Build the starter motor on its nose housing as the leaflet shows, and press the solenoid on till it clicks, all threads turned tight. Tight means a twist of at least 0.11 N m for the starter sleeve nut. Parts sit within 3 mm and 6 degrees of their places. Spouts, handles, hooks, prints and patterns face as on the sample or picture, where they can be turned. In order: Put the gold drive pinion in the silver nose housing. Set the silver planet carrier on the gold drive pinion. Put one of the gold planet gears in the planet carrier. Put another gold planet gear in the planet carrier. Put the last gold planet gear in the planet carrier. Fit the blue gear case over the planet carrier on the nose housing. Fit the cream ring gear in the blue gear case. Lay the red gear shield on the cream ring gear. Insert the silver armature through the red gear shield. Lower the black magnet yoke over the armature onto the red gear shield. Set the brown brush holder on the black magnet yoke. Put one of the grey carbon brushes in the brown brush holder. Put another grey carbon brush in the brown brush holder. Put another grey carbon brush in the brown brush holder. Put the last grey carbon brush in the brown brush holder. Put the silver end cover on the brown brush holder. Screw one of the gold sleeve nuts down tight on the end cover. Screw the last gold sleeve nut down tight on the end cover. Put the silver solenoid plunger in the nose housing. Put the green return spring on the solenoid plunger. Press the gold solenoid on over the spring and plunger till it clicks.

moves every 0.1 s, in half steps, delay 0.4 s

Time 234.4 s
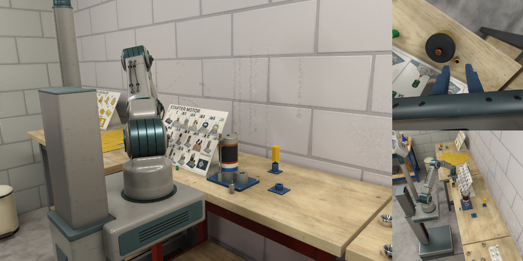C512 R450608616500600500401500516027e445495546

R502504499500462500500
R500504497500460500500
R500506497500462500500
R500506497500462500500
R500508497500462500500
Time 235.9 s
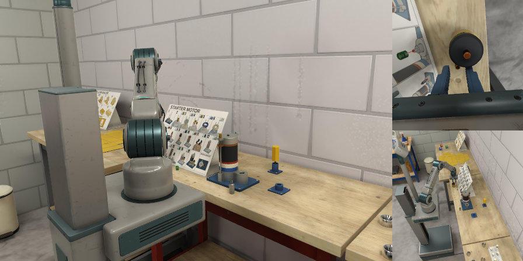C512 R450615615500600500421500439027e454498549

hold
hold
hold
R500500500500500500473
hold
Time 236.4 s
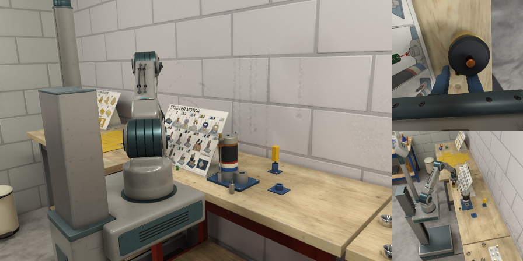C512 R451618615500600500421500439027e454500550

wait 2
R500498500
R500488500
R500472500
R500446497
R502426499
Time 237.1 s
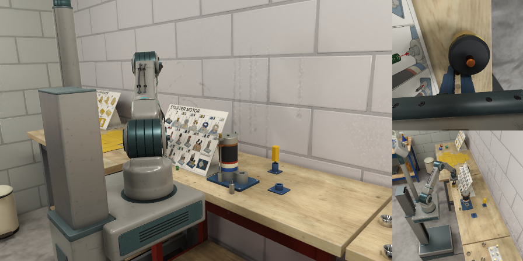C512 R451618615500600500421500439009e454500550

R508420497500498500500
R517424492500494500500e507456467
R539428479500488500500e519452462
R562430466498482501500e534448455
R579436458498478501500e544450452
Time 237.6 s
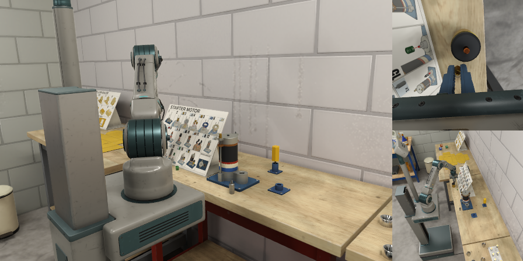C512 R451604614500600500421500439009e455492545

R582442455500476500500
R584448454499474498500
R585450453499474498500
R588454453500474500500
R589456452500474500500
